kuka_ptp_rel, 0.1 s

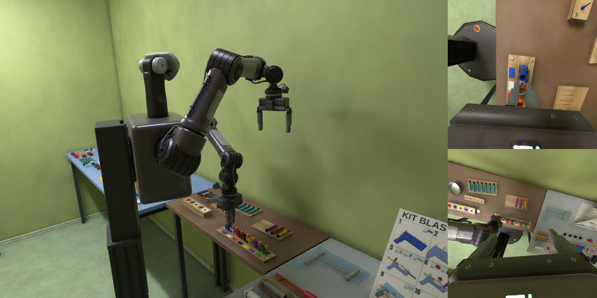R joints 148 -6 -131 70 -72 69 120, 503 0 487, 0 0 -100, 57 -82 0, 110. L joints 85 33 -115 117 -67 -16 99, 341 113 65, 0 0 -100, 95 30 0, 12. Torso joints 730. Base. Camera -94 -1100 741, 32 91 -26, 94 -34 -5

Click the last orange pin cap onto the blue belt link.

L: PTP_REL {A1 -0.16, A2 -0.08, A3 -0.07, A4 -0.02, A5 0.09, A6 -0.18, A7 0.04}
L: GRIP(0.0)
